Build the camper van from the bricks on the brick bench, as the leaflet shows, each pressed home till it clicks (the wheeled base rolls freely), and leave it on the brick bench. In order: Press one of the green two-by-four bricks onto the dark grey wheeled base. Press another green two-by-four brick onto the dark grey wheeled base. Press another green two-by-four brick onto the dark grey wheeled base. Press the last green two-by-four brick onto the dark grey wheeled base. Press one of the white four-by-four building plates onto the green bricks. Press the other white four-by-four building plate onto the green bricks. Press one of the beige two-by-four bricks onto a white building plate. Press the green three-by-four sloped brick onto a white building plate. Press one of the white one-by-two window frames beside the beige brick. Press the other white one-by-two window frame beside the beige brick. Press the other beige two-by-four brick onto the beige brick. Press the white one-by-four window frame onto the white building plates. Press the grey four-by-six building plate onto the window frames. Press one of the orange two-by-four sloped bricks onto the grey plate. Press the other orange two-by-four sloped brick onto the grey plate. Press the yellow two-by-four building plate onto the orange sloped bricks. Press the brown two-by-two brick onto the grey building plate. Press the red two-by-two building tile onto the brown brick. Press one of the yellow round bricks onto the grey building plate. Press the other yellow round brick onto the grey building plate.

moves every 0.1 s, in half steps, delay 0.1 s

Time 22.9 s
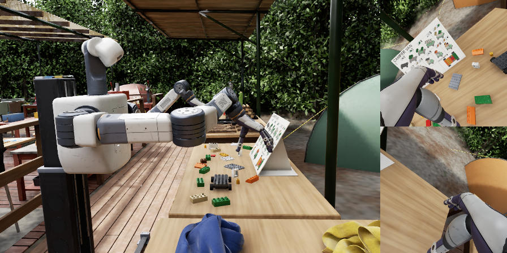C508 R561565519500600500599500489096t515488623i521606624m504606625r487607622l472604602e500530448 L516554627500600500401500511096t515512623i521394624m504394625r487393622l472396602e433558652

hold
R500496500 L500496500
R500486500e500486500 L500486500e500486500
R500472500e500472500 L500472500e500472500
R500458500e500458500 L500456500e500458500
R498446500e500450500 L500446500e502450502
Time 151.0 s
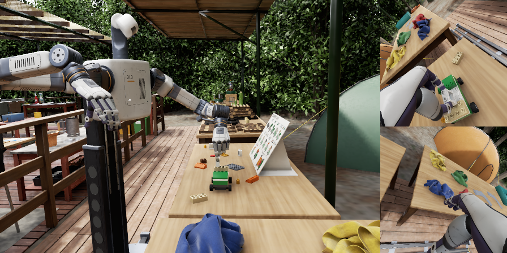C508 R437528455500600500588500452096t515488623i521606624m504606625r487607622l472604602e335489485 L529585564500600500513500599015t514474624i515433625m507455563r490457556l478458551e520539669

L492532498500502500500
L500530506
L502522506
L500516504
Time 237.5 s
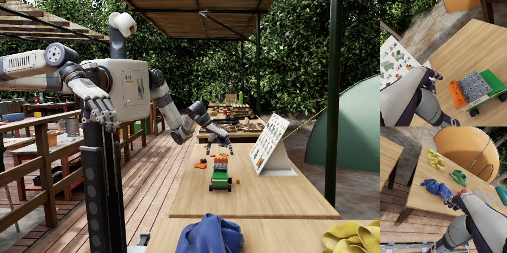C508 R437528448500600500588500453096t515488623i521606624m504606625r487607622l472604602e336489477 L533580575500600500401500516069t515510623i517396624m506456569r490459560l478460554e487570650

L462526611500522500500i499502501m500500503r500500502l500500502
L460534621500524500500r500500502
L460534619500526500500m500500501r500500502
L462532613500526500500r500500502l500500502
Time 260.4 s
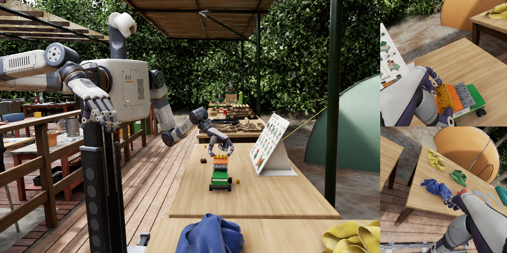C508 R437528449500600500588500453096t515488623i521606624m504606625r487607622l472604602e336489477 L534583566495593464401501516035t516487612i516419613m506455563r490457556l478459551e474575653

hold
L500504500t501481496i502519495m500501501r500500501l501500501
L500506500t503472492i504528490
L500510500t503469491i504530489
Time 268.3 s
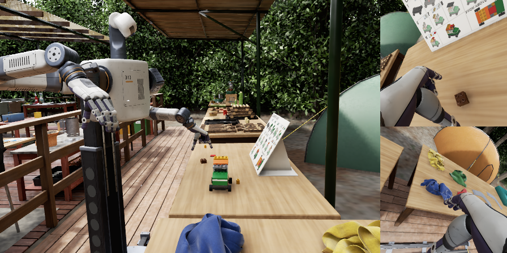C508 R437528449500600500588500453096t515488623i521606624m504606625r487607622l472604602e336489478 L516594661500600500405500469071t515512623i516395624m506457575r490459566l479460560e420539696

Li507499500m499463547
Li506500500m501442538
Lm502457518
Lm501472502
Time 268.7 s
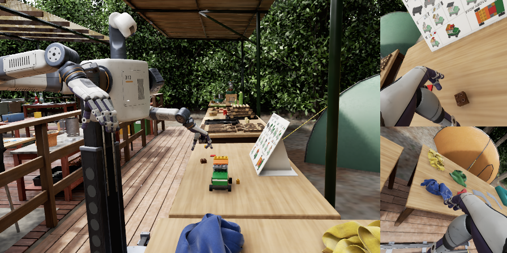C508 R437528449500600500588500453096t515488623i521606624m504606625r487607622l472604602e336489477 L516594661500600500405500469092t515512623i523397625m505413626r490459566l479460560e420539696

Lm500488499
hold
L500504500500502500500t500489501i501509500m500512500
L502508498500504500500m500512500e496510490
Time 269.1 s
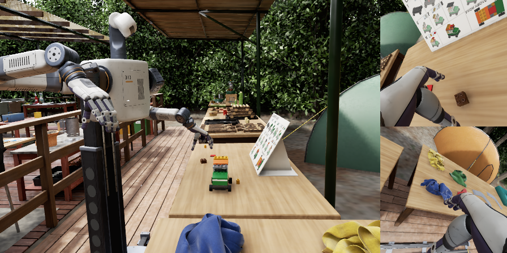C508 R437528449500600500588500453096t515488623i521606624m504606625r487607622l472604602e336489477 L516594661500600500405500469096t515512623i523399626m506395625r490459566l479460560e420539696

L502516494500508500500t500486501m500511500e492516486
L504524492500510500500t500488500i500508499m500512500e492518482
L502532492500514500500t500488500i500510500m500512500e496512488
L504538492500514500500t500488500i500511500m500512500e502508494
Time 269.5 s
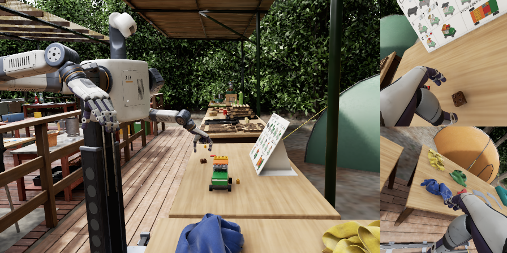C508 R437528449500600500588500453096t515488623i521606624m504606625r487607622l472604602e336489477 L517598660500600500403500475068t515495625i524411626m506412626r490459566l479460560e419542694

L502544492500512500500t500490500i500511500m500505500e504508496
L502542494t500497500i500505500m500505500
L500540498t500498500i500504500m500504500
L500534500t500498500i500503500m500502500
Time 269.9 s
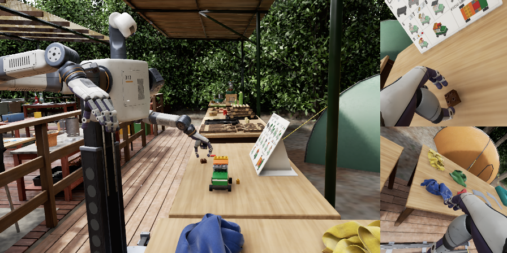C508 R437528449500600500588500453096t515488623i521606624m504606625r487607622l472604602e336489477 L517606659500600500402500481048t515485625i524422626m506421626r490459566l479460560e420543693

L500526500t501484498i499509499m500507498r500500498l500500498
L500518500t500494499i499503499m500504499r499500500l500501500
L500512500t500501500i500498500m501500500r500500501
Ll500500501
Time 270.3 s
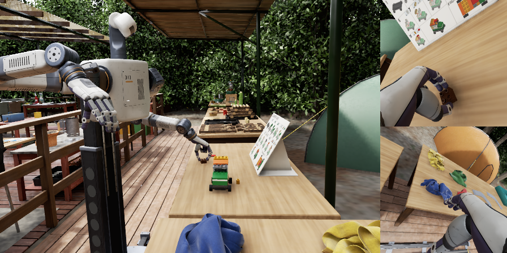C508 R437528449500600500588500453096t515488623i521606624m504606625r487607622l472604602e336489477 L517611659500600500402500481033t516476623i523428625m506427624r490460565l479461559e419546691

L500502500m500497501
hold
hold
Lt500494500i500505500m500505500
hold
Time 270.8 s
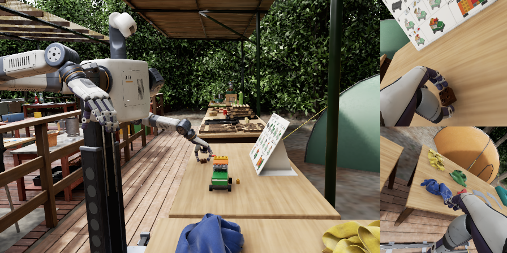C508 R437528449500600500588500453096t515488623i521606624m504606625r487607622l472604602e336489477 L517611659500600500402500481043t515482624i524424626m506424625r490460566l479461560e419546690

Li500506500m500505500
Lt500496500i500506500m500505500
Lt500496500i500506500m500505500
Li500506500m500505500
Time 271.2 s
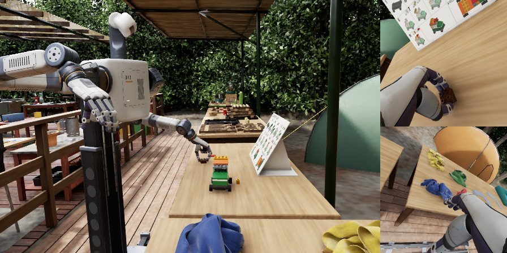C508 R437528449500600500588500453096t515488623i521606624m504606625r487607622l472604602e336489477 L517611659500600500402500481030t515476624i524431626m506430626r490460566l479461560e419546690

Li500502499m500502499
Lt501489497i499505498m500504498r500500498l500500498
Lt501481495i499508498m500507497r500500497
Lt502479494i499510498m500509497l501500497
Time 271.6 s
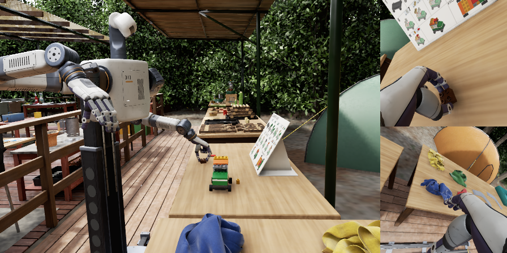C508 R437528449500600500588500453096t515488623i521606624m504606625r487607622l472604602e336489477 L517611659500600500402500481027t515475624i524433625m506432625r490459565l478461559e419546690

L500498500i499511497r500500497
L500494500m499510497r500500497l501499497
L500488500i498511497
L500480500t502480494r500500497l500500498
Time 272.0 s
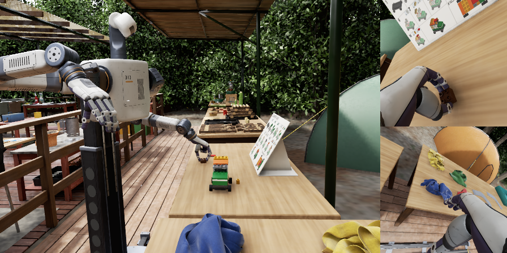C508 R437528449500600500588500453096t515488623i521606624m504606625r487607622l472604602e336489477 L517610659500600500402500481026t515474624i524433625m506433625r490460562l479460555e419546691

L500470500r500500497l500500498
L500460500
L502452500r500499497l500499498
L502452500e508480520
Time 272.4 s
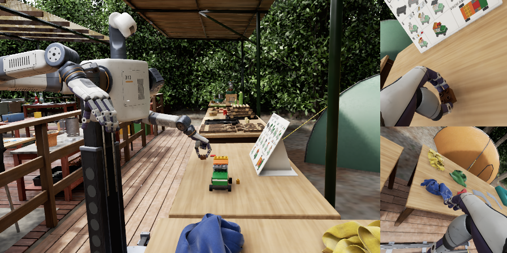C508 R437528449500600500588500453096t515488623i521606624m504606625r487607622l472604602e336489477 L517604659500600500402500481026t515474624i524433626m506433625r491460559l479460553e419544692

L500458500
L500468500r499499499l500499499
L500480500
hold
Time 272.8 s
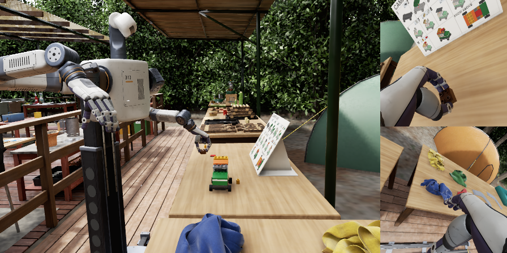C508 R437528449500600500588500453096t515488623i521606624m504606625r487607622l472604602e336489477 L517597659500600500402500481026t515474624i524433626m506433625r490458557l478459552e420541695

Lr500499499
L500500500
hold
L500498496
L504494478500502500500
L507486454500506500500
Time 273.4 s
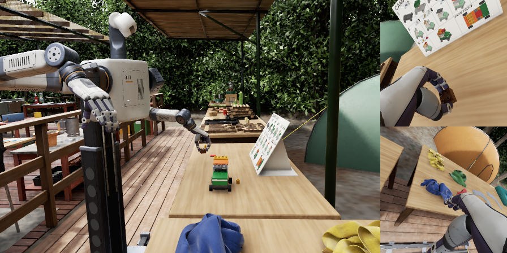C508 R437528449500600500588500453096t515488623i521606624m504606625r487607622l472604602e336489477 L517596659500600500402500481026t515474624i524433626m506433625r490457556l478458551e420540695

L513476420500510500500
L516470392500512500500
L520464370500514500500e600576469
L522460360500514500500e617582452
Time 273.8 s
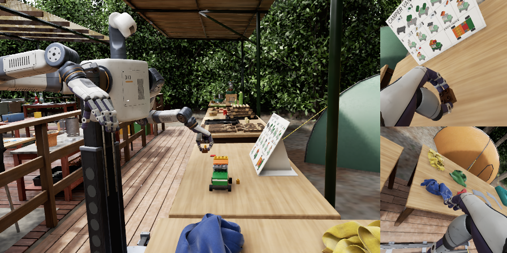C508 R437528449500600500588500453096t515488623i521606624m504606625r487607622l472604602e336489477 L520591642500600500401500487026t515474624i524433626m506433625r490457556l478458551e428548693

L522458358500516500500e627584432
L522458358498516502500e625582410
L520460360498516502500
L520460358498516500500
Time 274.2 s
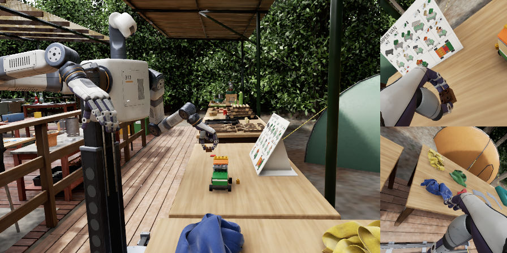C508 R437528449500600500588500453096t515488623i521606624m504606625r487607622l472604602e336489477 L524584616500600500400500497026t515474624i524433626m506433625r490457556l478458551e451564681

L520460358500516500500
L522460356500516500500
L522466356500516500500
L522474358498516500500
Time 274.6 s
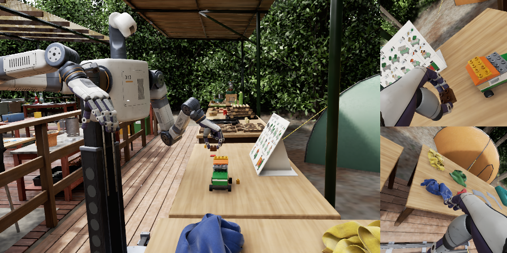C508 R437528449500600500588500453096t515488623i521606624m504606625r487607622l472604602e336488477 L528576588500600501400500508026t515474624i524433626m506433625r490457556l478458551e472574656

L518484370498514500500
L516494388498512500500
L511504424498508500500
L507508454498506500500e514496472
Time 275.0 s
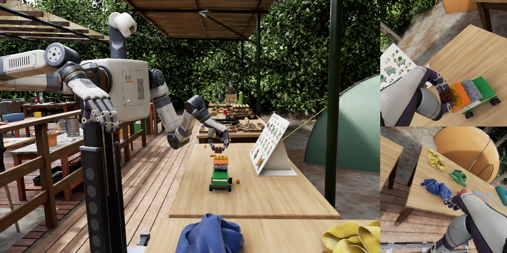C508 R437528448500600500588500453096t515488623i521606624m504606625r487607622l472604602e336488477 L532574564500600500401500516026t515474624i524433626m506433625r490457556l478458551e483574633

L504508482
hold
hold
hold
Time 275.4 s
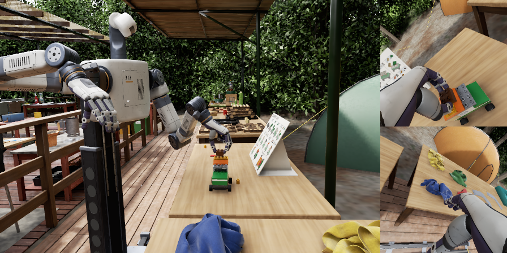C508 R437528449500600500588500453096t515488623i521606624m504606625r487607622l472604602e336489477 L533575561500600500402500518026t515474624i524433626m506433625r490457556l478458551e485574629

hold
L498508482500498500500
L496516466500496500500
L495522458500496500500
L495524462
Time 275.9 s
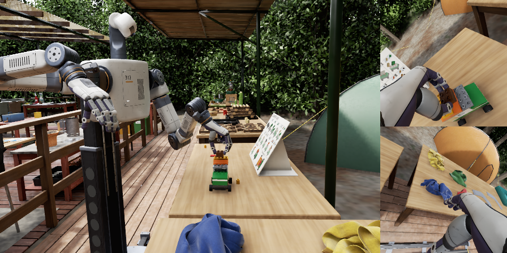C508 R437528449500600500588500453096t515488623i521606624m504606625r487607622l472604602e336489477 L532576558500600500401500517026t515474624i524433626m506433625r490457556l478458551e485574627

L498528478500498500500
L500532494
L502528506
L500520506
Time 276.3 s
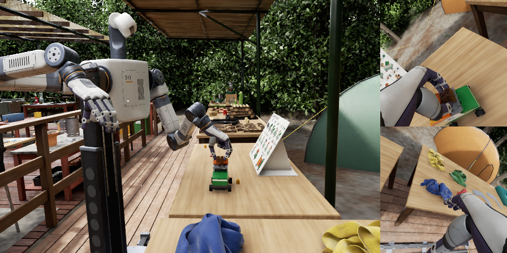C508 R437528449500600500588500453096t515488623i521606624m504606625r487607622l472604602e336489477 L532581553500600500401500515026t515474624i524433626m506433625r490457556l478458551e483574625

L500514504
L500510502
L500506500
Lt501480495
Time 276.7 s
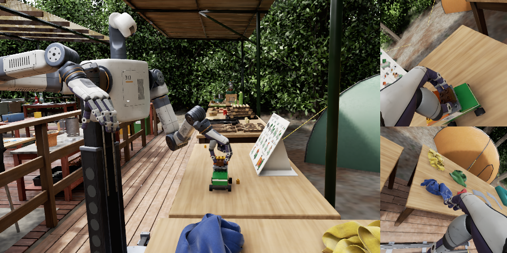C508 R437528449500600500588500453096t515488623i521606624m504606625r487607622l472604602e336489477 L532585554500600500401500515026t515474624i524433626m506433625r490457556l478458551e481575627

L500502500
hold
hold
L500504500t502471489i498516495m500514494
